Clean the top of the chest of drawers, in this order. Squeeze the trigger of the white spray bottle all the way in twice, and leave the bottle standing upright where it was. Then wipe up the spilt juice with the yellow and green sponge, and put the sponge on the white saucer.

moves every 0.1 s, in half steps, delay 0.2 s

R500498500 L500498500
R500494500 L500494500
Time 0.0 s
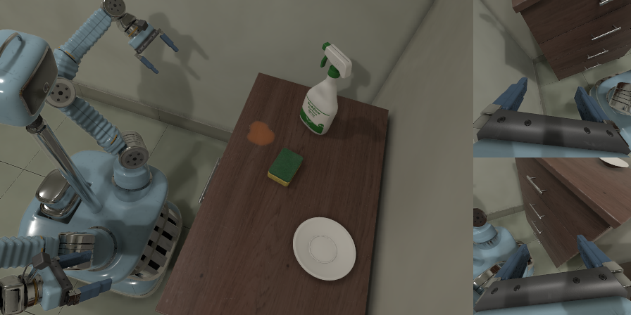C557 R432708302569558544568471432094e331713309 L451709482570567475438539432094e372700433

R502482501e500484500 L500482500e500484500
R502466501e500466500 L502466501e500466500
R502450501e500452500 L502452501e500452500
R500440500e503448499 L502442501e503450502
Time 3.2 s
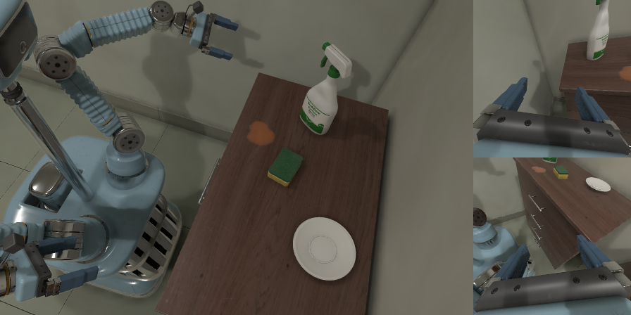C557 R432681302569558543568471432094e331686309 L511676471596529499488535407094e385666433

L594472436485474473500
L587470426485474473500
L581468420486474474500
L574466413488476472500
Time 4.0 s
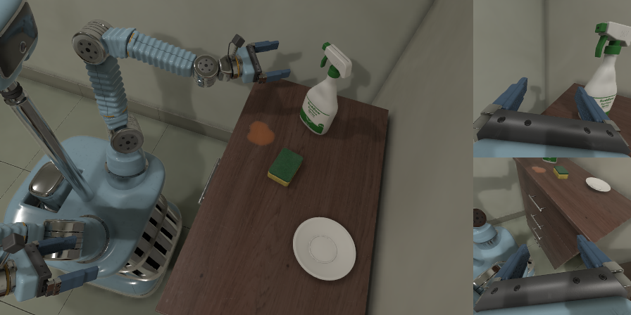C557 R432681302569558543568471432094e331686309 L546666443595497531531514406094e410662446

L556466407486478474500
L554468414488478475500
L549472417489480478500
L536480437492486483500
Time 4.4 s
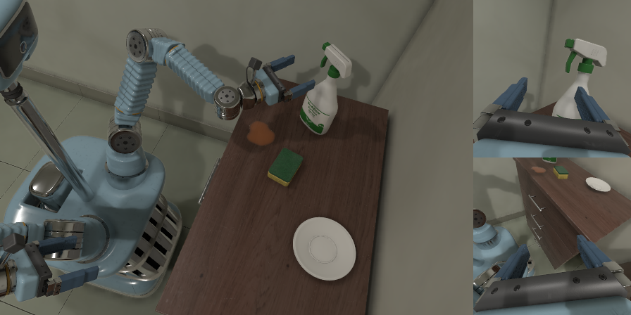C557 R432681302569558543568471432094e331686309 L557660425587486546547499412094e444669454

L521484459496490488500
L508488481498496492500
hold
hold
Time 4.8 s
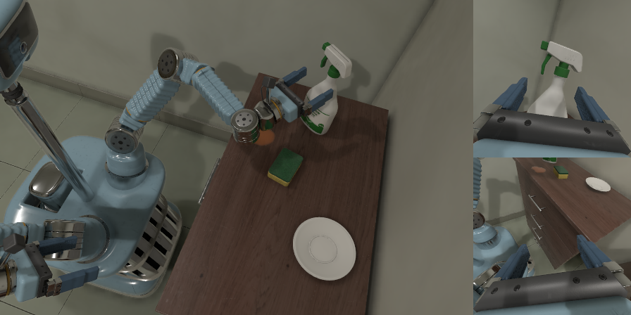C557 R432681302569558543568471432094e331686309 L564657413581480556555489417094e467679444

hold
hold
hold
L498496503
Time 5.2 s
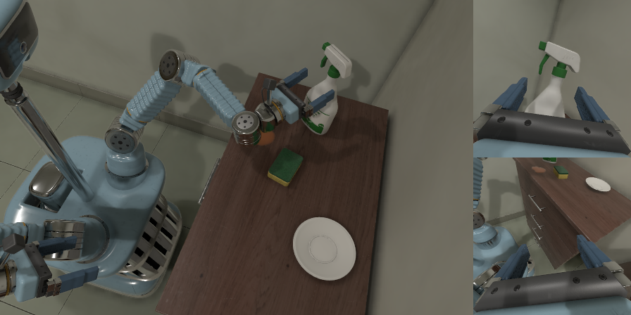C557 R432681302569558544568471432094e331686309 L564657413581479555554489417094e468679443

L498494506
hold
L498494503
hold
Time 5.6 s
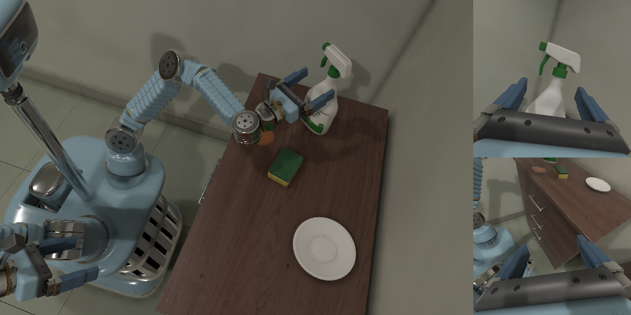C557 R433681302568558544568471432094e331686309 L564656413581479555554489417094e468679443

hold
L504494505
L512492511500500500493
L525486520500502500500
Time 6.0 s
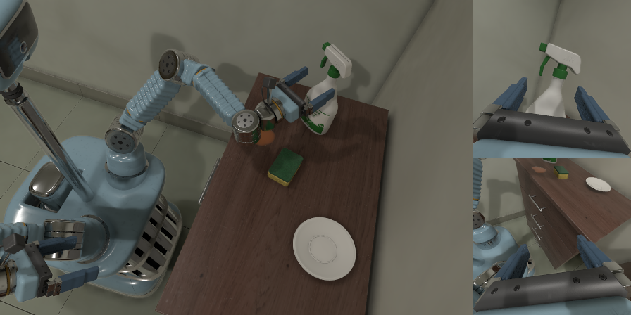C557 R433681302568558544568471432094e331686309 L564656413581479555554489417094e468679443

L534482528500502500491
L537480530500502500500
L537482530500502500500
L530484523500504500500
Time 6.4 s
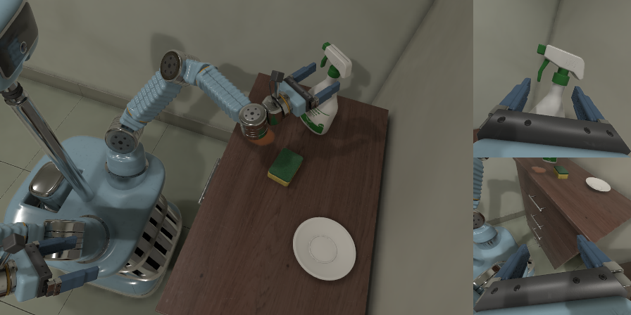C557 R433681302569558544568471432094e331686309 L570654418581480555554489416082e469680443

L519488518
hold
L502496504
hold
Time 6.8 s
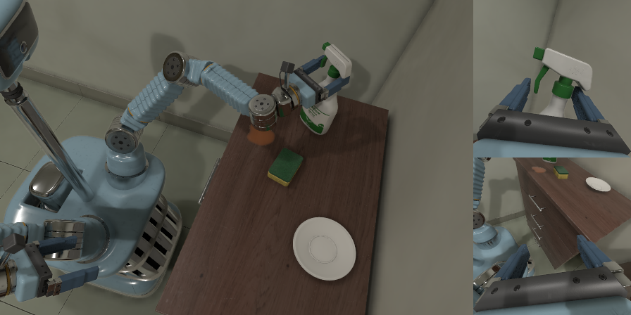C557 R433681302569558544568471432094e331686309 L575651422582480553552489415082e470682444

hold
hold
hold
hold
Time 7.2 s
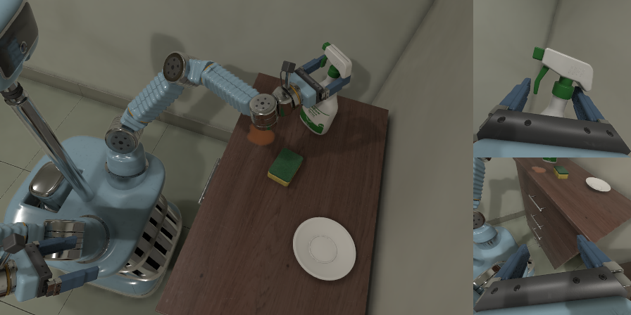C557 R433681302568558544568471432094e331686309 L575651422582480553552489415082e471682444

L497496501
hold
L497498498
L497498501
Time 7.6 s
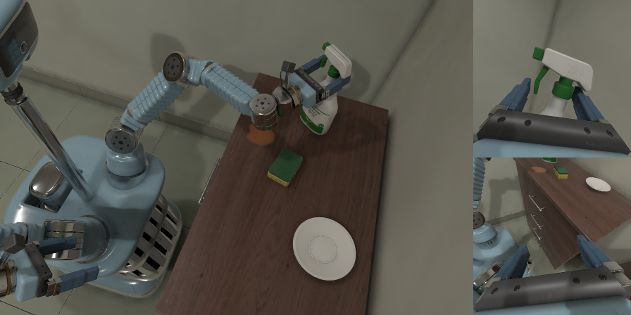C557 R433681302568558544568471432094e331686309 L575651421582480553552489415082e471682444

hold
hold
L499496502500500500479
hold
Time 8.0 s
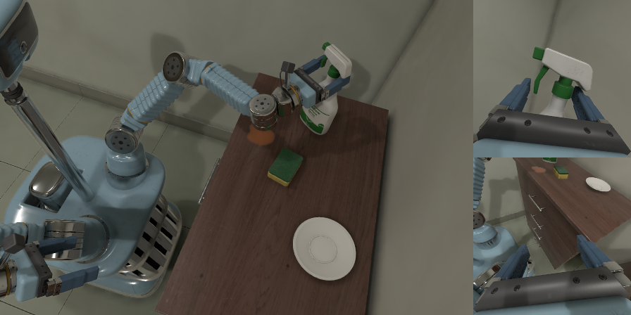C557 R433681302568558544568471432094e331686309 L575651421582480553552489415082e471682444

hold
hold
L498498499498496499490
L497498498495486497490
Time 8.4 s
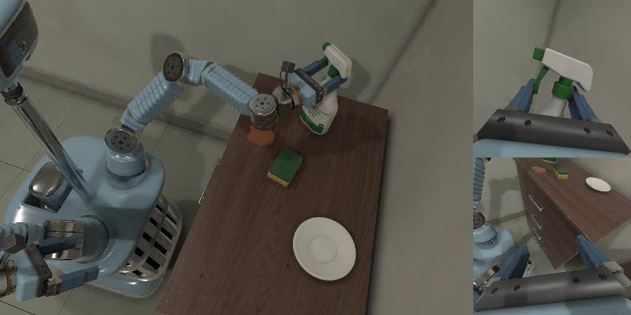C557 R433681302568558544568471432094e331686309 L575651421582480553552488415064e471682444

L498498496493484495490
L497498493495492494490
L499498494495500494490
L502498494493502495490
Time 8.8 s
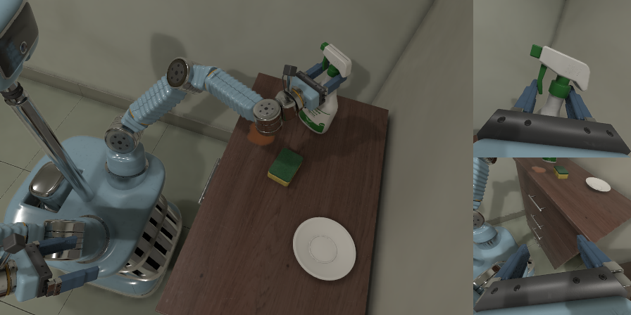C557 R433681302568558544568471432094e331686309 L575651421577480560558485420052e474683439

L502498497495500497490
L499498497497500498490
L498498499498500499490
hold
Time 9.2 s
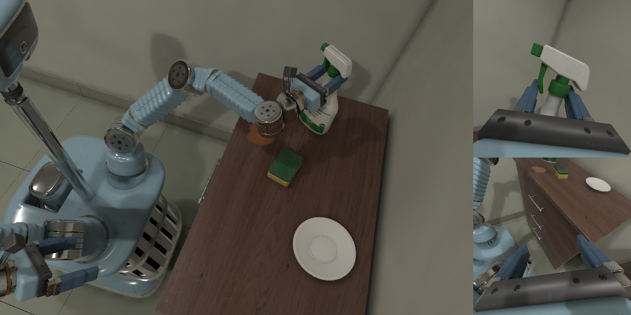C557 R433681302569558544568471432094e331686309 L576652420577479560557482420051e475684438

hold
L496496502502500501510
L494496505505500503519
L492496509508498506500
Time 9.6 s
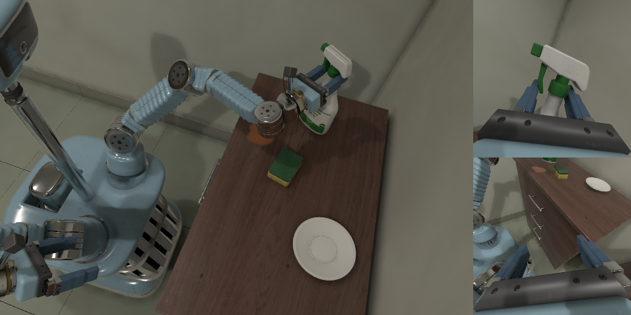C557 R433681302568558544568471432094e331686309 L576652420577479560557482420050e475684438

L492496509508498506500
L495496507505498503500
hold
hold
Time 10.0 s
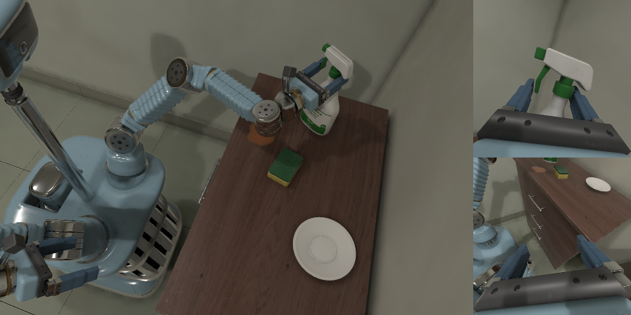C557 R433681302568558544568471432094e331686309 L575651421578479560558488420069e473683439

hold
hold
L496496502500500500491
hold
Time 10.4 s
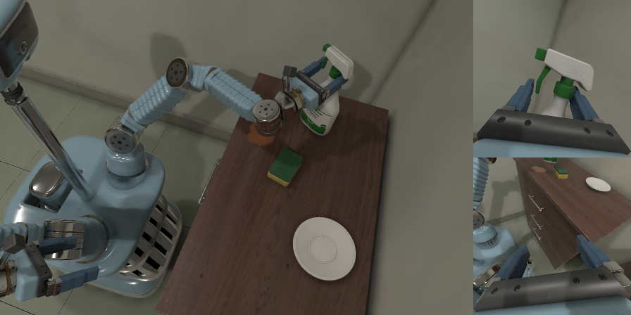C557 R433681302568558544568471432094e331686309 L575651421577479560559488420069e473683439

hold
hold
L499498502500500500490
L500498500497500498490
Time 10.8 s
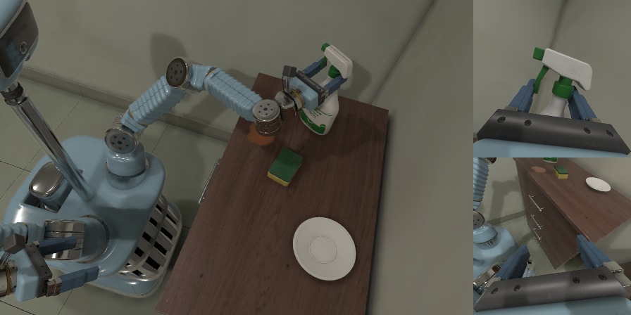C557 R433681302568558544568471432094e331686309 L575651421577479560559488420064e473683440

L501496498495500497490
L502498497493502495490
L502498497493502495490
L503498495493502495490
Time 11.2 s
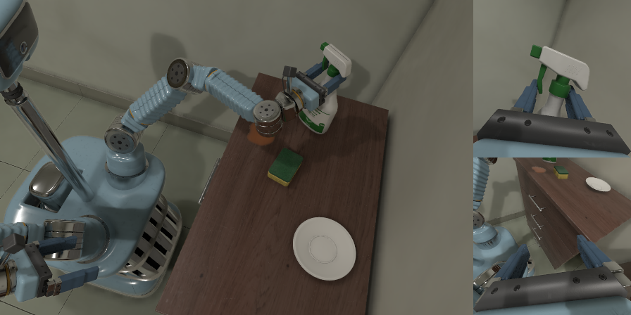C557 R433681302568558544568471432094e331686309 L575652421577479560559486420053e474684439

L503498495493502495490
L501496496495502497490
L498496499497502498490
hold
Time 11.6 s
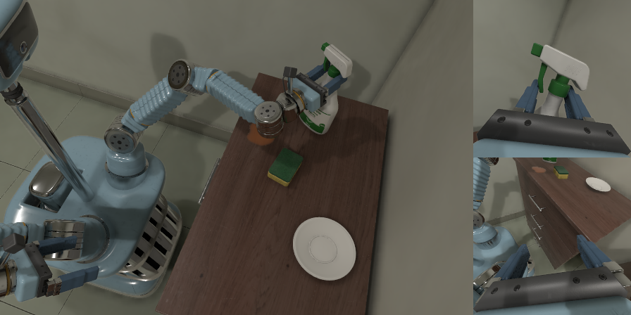C557 R433681302568558544568471432094e331686309 L576652420577479560557482420050e475684438

hold
L497496505502498501510
L493496507505498503516
L492496509508498506500
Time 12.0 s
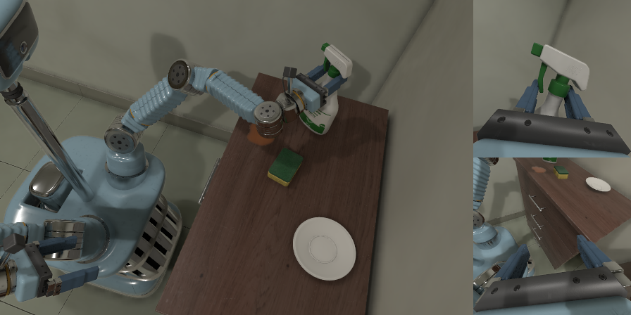C557 R433681302568558544568471432094e331686309 L576652420578479560557482420050e474684438

L494498508507498507520
L495502507
L497506505502498501500
hold
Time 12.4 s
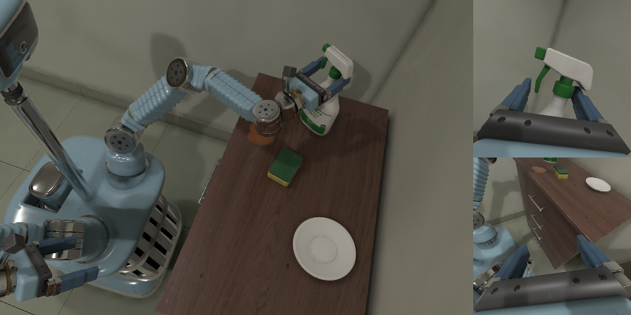C557 R433681302568558544568471432094e331686309 L575652421578480560559488420086e473683439

L499502502
hold
hold
hold
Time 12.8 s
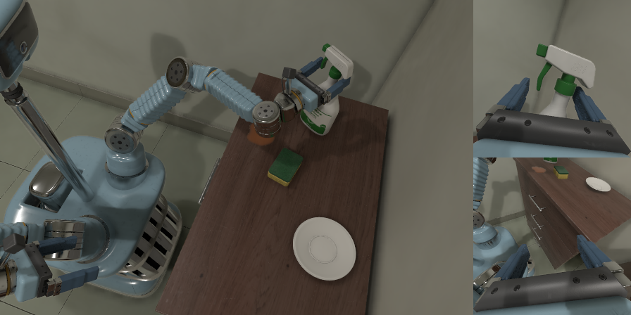C557 R433681302568558544568471432094e331686309 L575653421577479560559488420086e473683440

R507498507 L489500495
R521498515502498501500 L479502485500500500505
R546498529503498502500 L458506469
R564498541505496503500 L442512461500500500506
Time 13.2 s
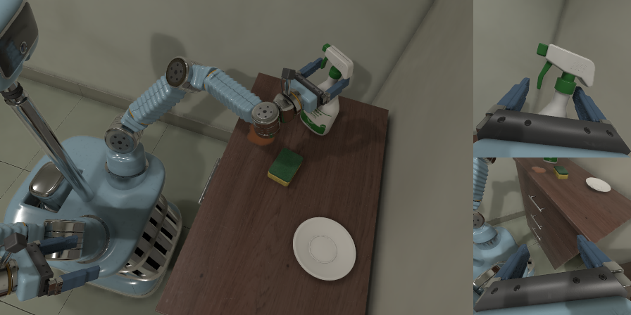C557 R434681302568558544568471432094e331686309 L573653420577479560559488420086e473683440

R580498552506496502500 L425518468502504504500
R589496558506494502500 L422522490503508509500
R594496562506494502500 L430520535506514516500
R595496563508494503500 L443520573510520521500
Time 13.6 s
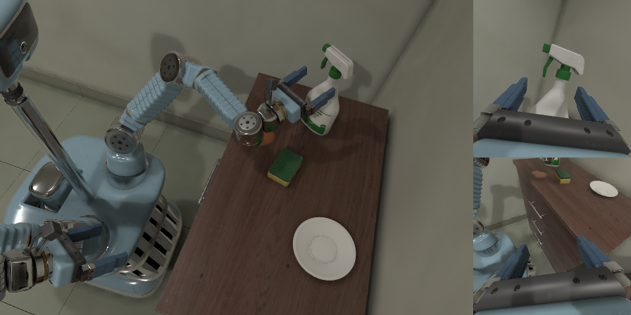C557 R447681311566558548570475433094e338681307 L562657414579480558558490419094e469680441

R595496563508494503500 L449520596512524525500
R594498562508494503500 L450522594512524525500
R595498560507496500500 L451524590512524525500
R596500561507496500500 L447526592512524528500
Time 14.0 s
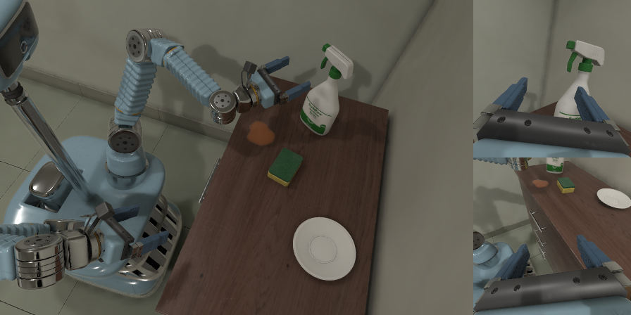C557 R466681323562558553574480436094e353673304 L551661427588487545546503411094e444669453

R595500560506496502500 L439522589512524528500
R595500560508494503500 L434520586511524527500
R595500560508494503500 L429522580511526527500e394508449
R591502558509494501500 L424520572512526525500e419508416
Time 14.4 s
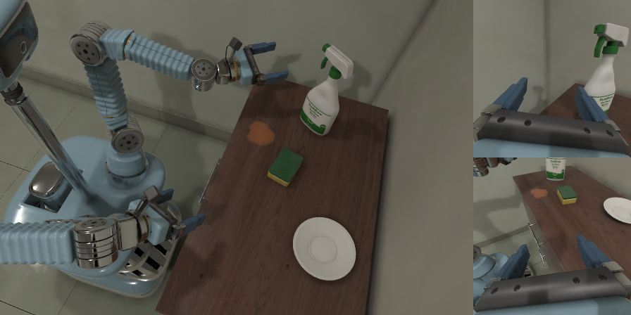C557 R485682334559557558576485437094e370667303 L541667445595500530530519406094e409662445

R591504558507496500500 L416516563513526523500
R591504558507496500500 L410518554512526525500
R595504560508496503500 L401520549511524527500
R596506558508494503500 L397520544512524528500
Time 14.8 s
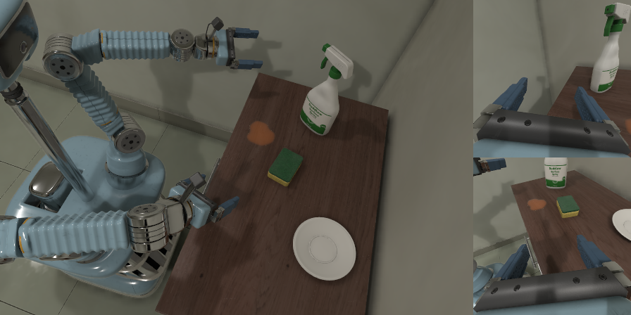C557 R503683346555555563579489440094e390665304 L525670459598513514509530405094e392664431

R595506560508494503500 L395518540514524526500
R594506562507494500500 L395518537512524525500
R595508560507496500500 L400516536510524524500
R594508557506496502500 L410514533510522524500
